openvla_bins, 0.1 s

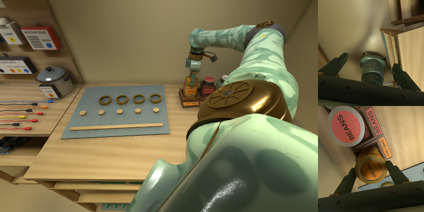R 181 -146 766, 1 72 70, -16 69 -71, 73. L -527 241 319, 3 72 69, 51 -60 61, 110. Base. Head -59 45. Camera 582, 0 -71 -70

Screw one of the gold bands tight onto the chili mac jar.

128 128 128 129 127 128 199 128 128 128 128 128 128 255 128 128 128 128 128
